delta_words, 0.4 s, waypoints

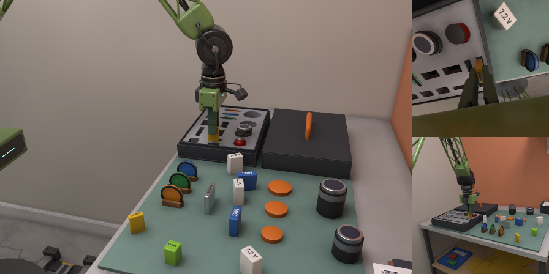R 16 428 891, 0 100 0, -28 0 -96, 11. Base. Camera 1332, 0 44 90, 100 1 0

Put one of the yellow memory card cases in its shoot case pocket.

R down 18 near 1 close 11 B500500500
